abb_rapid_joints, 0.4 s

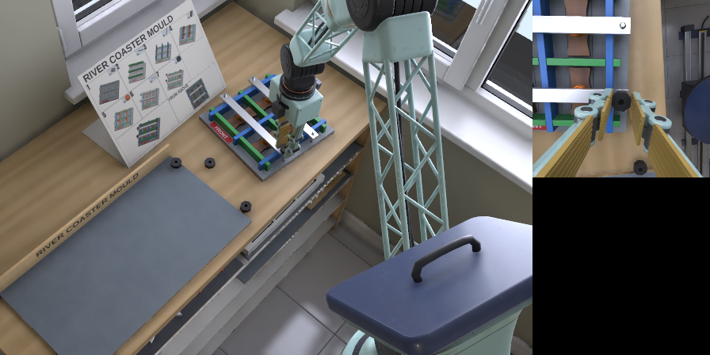R joints 31 38 117 0 26 74, 611 -348 894, 0 0 -100, -97 26 0, 28. Torso joints 121. Camera 72 567 2289, 30 -47 -83, -76 -65 9
MoveAbsJ [30.8,37.7,116.5,-0.2,26.0,74.3], vmax, fine, tool0;
g_MoveTo 28.4;
Set_torso [121.1];

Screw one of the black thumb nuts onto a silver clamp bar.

MoveAbsJ [30.9,38.0,116.7,-0.2,25.3,74.2], vmax, fine, tool0;
g_MoveTo 1.3;
